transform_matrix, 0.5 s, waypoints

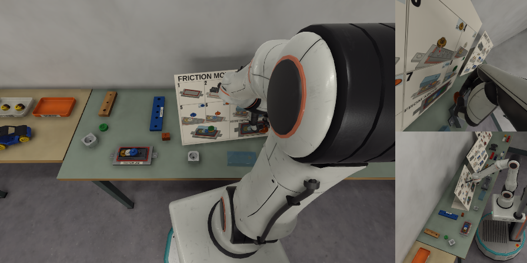R 354 -240 887, -25 -12 -96, 20 -98 7, 0, tips 24 52 155, 26 78 157, 10 64 90, -14 61 80, -31 59 73. Camera 8 136 1523, 53 -15 -83, -28 -96 0
matrix: 0.947 0.203 -0.248 0.354 0.177 -0.977 -0.122 -0.240 -0.267 0.071 -0.961 0.887; gripper: 0.000; thumb: 0.024 0.052 0.155; index: 0.026 0.078 0.157; middle: 0.010 0.064 0.090; ring: -0.014 0.061 0.080; little: -0.031 0.059 0.073

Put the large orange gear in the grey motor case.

matrix: 0.914 0.305 -0.268 0.369 0.297 -0.952 -0.073 -0.111 -0.278 -0.013 -0.961 0.891; thumb: 0.025 0.059 0.152; index: 0.027 0.073 0.154; middle: 0.009 0.064 0.090; little: -0.031 0.059 0.072
